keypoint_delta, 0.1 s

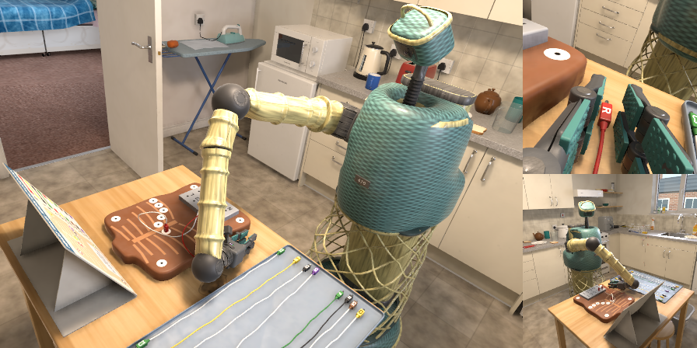R 56 817 931, 48 27 84, 87 0 -49, 21. Base. Camera 846, 6 51 86, 99 -12 0

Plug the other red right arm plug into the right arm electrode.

R500502500508501495491500505 B500500500
